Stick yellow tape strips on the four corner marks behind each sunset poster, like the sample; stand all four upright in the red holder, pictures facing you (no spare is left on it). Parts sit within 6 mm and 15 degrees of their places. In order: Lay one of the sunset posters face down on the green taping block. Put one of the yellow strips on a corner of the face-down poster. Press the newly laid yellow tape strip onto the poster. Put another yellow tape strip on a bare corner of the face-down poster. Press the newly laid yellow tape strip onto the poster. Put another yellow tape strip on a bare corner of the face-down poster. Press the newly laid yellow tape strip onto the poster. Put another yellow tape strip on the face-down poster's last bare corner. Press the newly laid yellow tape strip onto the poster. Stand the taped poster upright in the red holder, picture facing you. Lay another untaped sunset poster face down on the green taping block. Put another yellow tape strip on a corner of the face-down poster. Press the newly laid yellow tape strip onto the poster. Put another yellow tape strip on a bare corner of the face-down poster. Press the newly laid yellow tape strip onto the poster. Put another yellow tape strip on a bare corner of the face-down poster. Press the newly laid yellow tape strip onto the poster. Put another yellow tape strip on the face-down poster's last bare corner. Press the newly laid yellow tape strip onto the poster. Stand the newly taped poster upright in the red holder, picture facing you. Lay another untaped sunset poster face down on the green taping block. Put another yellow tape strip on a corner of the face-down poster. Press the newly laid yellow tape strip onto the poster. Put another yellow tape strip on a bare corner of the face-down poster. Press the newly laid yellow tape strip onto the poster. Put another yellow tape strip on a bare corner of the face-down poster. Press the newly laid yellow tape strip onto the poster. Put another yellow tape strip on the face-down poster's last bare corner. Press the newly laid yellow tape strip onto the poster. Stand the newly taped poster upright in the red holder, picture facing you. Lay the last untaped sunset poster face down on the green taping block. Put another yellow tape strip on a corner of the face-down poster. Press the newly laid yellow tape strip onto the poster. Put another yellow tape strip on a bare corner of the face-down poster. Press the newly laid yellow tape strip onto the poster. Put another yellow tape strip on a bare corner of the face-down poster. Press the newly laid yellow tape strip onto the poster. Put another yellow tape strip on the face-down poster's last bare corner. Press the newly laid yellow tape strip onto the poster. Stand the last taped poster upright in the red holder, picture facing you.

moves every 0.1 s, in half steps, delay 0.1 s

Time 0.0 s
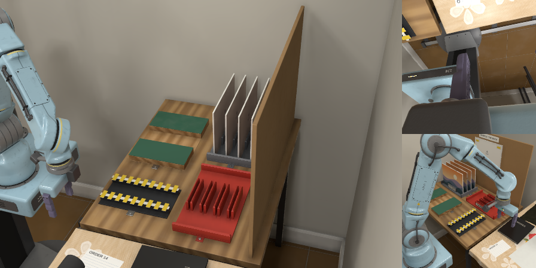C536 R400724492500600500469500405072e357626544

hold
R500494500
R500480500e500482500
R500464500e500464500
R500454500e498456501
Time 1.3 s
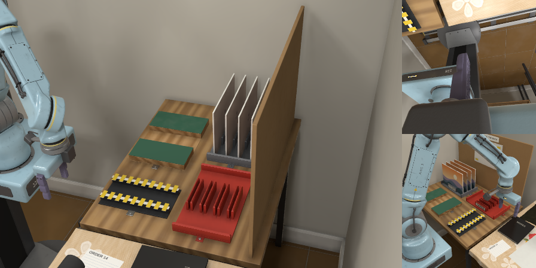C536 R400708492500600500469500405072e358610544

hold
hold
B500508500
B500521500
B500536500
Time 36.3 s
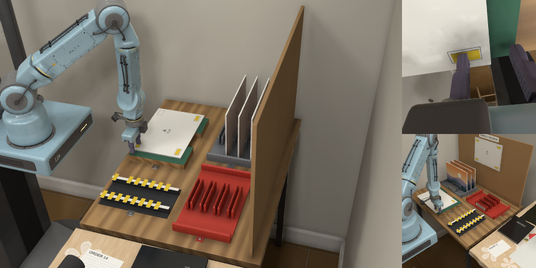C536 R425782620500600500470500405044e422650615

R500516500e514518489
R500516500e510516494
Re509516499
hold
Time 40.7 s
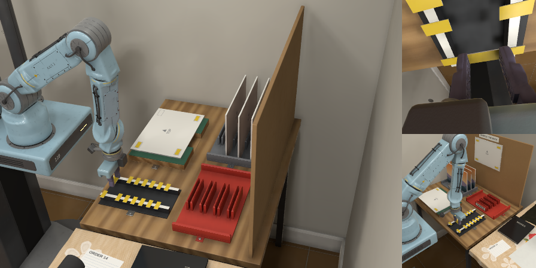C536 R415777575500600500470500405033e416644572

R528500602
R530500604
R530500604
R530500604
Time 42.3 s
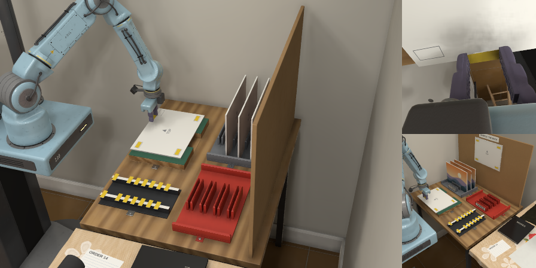C536 R441777666500600500469500405033e398657664

R518500571
R513500544
R504500518
hold
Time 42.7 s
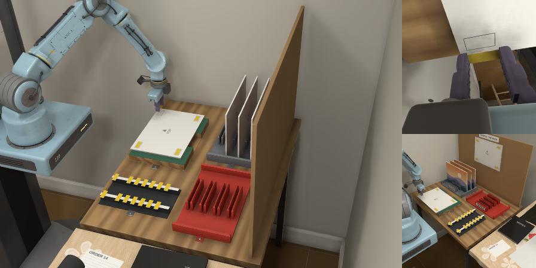C536 R444777679500600500469500405033e395662670

hold
hold
R501512497
R501524494
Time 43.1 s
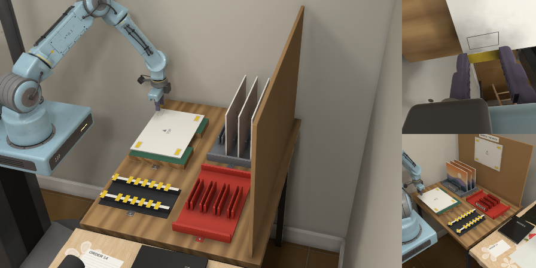C536 R444777679500600500469500405033e395662670

R502528496
R501522497
R500514500
R500506500500500500510
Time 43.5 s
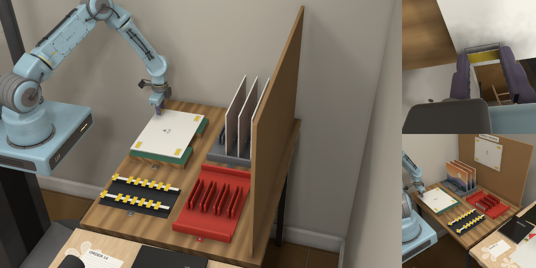C536 R444782678500600500469500405033e397665670

R500502500500500500505
hold
hold
R500500500500500500506
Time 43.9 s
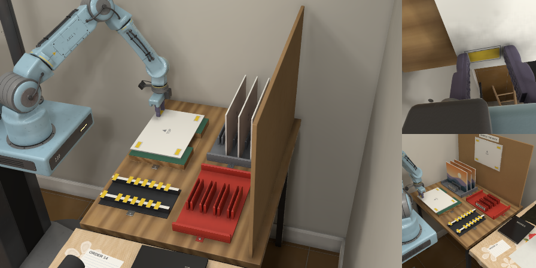C536 R444783678500600500469500405038e397665670

R500494500
R499490498
R495492480
R489498464
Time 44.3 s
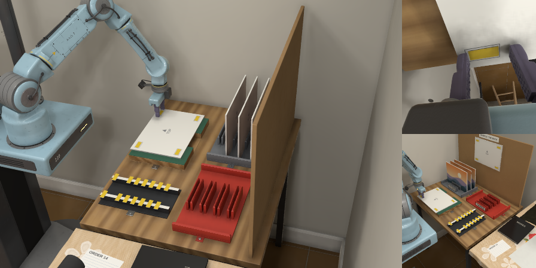C536 R444781678500600500469500405044e397664669

R494502471
R496508490
R500516500
R500520500
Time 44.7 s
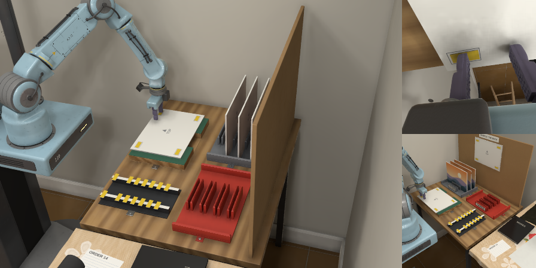C536 R443782673500600500469500405044e399663667

R500518500
hold
hold
R499494498
R499474498e483482503
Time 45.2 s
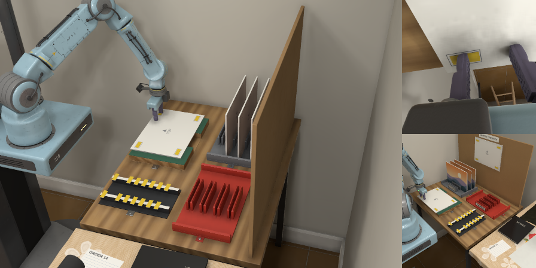C536 R443783673500600501469501405044e399662667

R500474500e476490515
R501486502e474504523
Re476514526
R500500500e476516526
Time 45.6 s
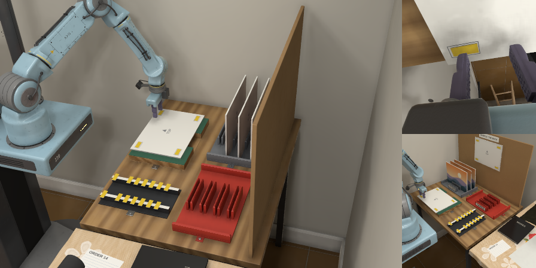C536 R443779673500600500469500405044e394663671

R495494496498496497476e474508523
R490478480494490487500e465478512
R484464467492484476500
R478468462489482471500
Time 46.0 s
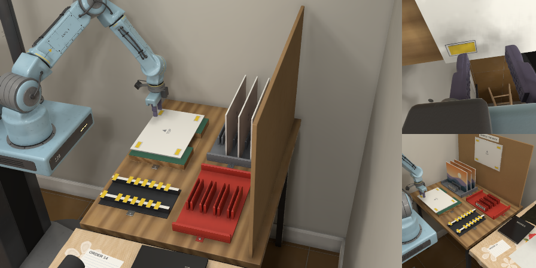C536 R441775670507600498474500403028e387658673

R478478462489482471500
R479484463490482473500
R481486462490482476500
R481486465485482476500
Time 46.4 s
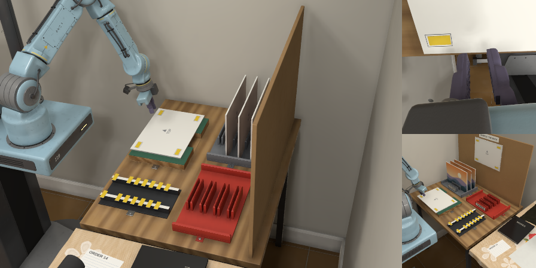C536 R437771662528596493488496401020e388647665

R480488468481482474500e507480477
R479492471479482473500e487496506
R481494477476482477500e475510528
R482500478473484479500e463522547
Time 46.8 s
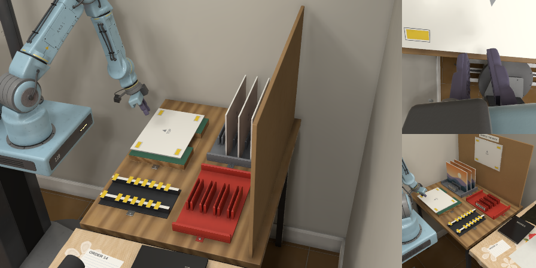C536 R432768655547587485500483401020e386645664

R481504481471486480500e452534558
R482508483470486481500e444544565
R484508486469488484500e440550566
R484510489469488484500e437556565
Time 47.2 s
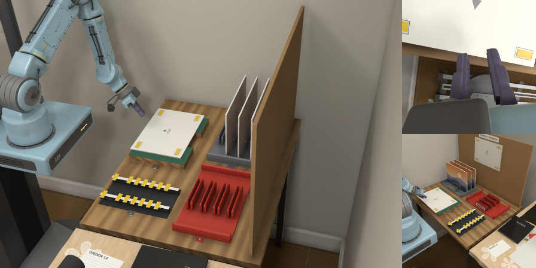C536 R428769650561575473507461408020e375654677

R484510489469488484500
R483508487469488484500
R484508489469488484500
R484510489469490484500
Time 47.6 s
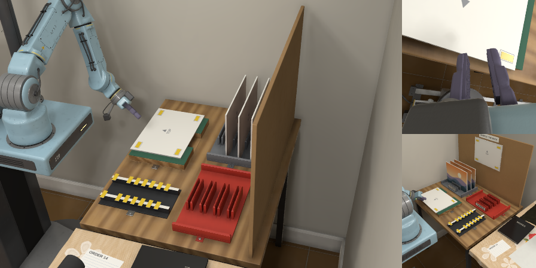C536 R425771648572559464510440421020e361668689

R482510490468490482500
R485510491469488484500e444574530
R486510492467488485500e472560520
R489514493467488488500e502552511
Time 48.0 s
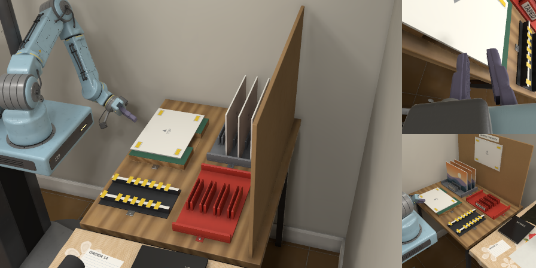C536 R421773646582540458507421439020e350683696

R492518495468486490500e504554510
R497522499468486490500e499562510
R498524501466486491500e501560509
R500524500467486492500e501560506
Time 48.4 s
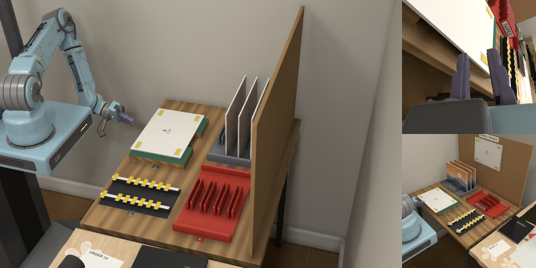C536 R420777645589522459505408461020e351696698

R500524500467486492500e496562505
R499526503467486492500
R499524503467488492500e506558499
R499518503472490494500e514544496
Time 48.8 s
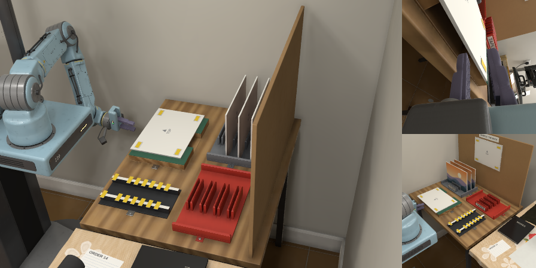C536 R420782646593507465503401487020e350709698

R501516502479492497500
R498510501487494498500
hold
R500500500
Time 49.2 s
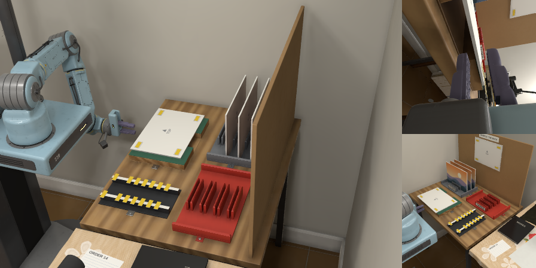C536 R420785646595500469500400501020e350715698

hold
hold
R512500497
R530500491
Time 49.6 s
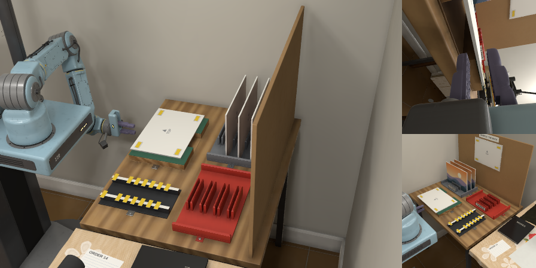C536 R421785646595500469500400500020e351715698

R545500486
R553500483
R547496485
R535494488
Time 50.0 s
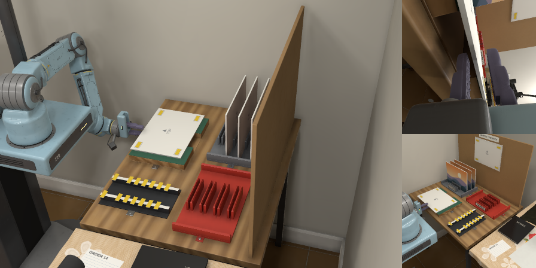C536 R431785642595500469501400500020e360716696

R517496494
R506498499
hold
R500500500500500500480
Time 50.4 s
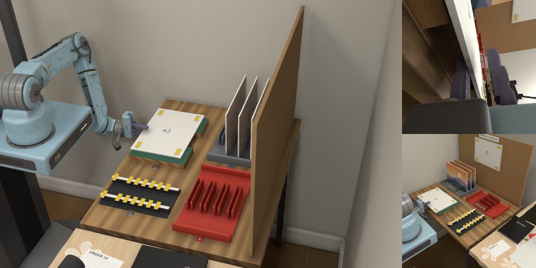C536 R433784642595500469501400500020e362716696

hold
hold
hold
hold
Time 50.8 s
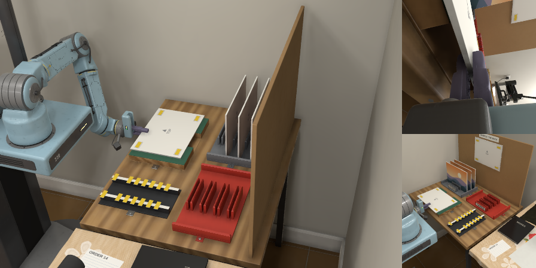C536 R433784642595500469500400500004e362716696

hold
R500494500
R502474499501500502500
R507452496503500508500
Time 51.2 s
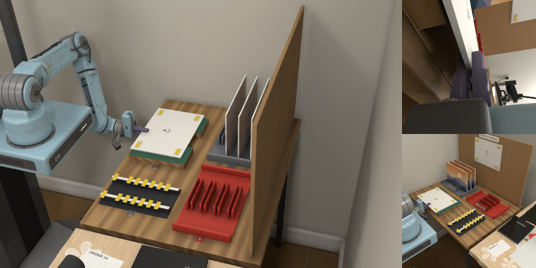C536 R433782642595501469501400500004e362713696

R516440492507500519500
R524436485509500530500e566366473
R526434481512500535500e579344453
R527436479512500535500e578344433
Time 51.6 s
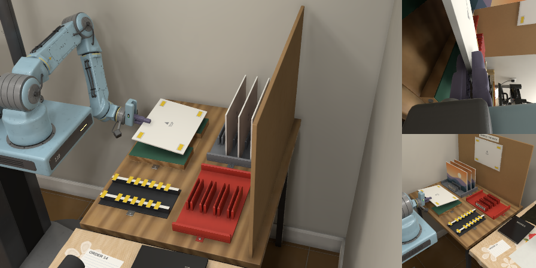C536 R438768639593522470521403493004e374685690

R528436473511500536500
R530436465511500536500
R532436457512500535500
R532440449512500535500
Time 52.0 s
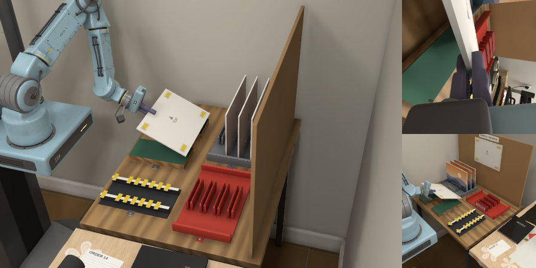C536 R444754631583549473547413485004e388652668

R533444444512500535500
R534446441512500535500
R536450433512500535500
R536454426511500536500
